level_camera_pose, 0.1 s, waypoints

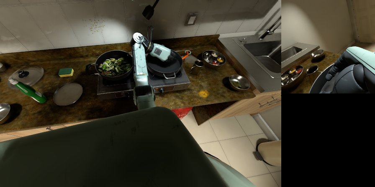R 214 499 637, 66 57 49, 62 -5 -78, 17, tips 20 31 149, 20 81 151, 8 52 89, -14 48 79. Base. Head 76 58. Camera 1526, 0 85 53, 100 0 0
R554625409566557549562495422017t500500500i500500500m500500500r500500500 B500500500 E500500

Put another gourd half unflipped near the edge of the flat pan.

R553606410578547542559471425016m500501499 E498497
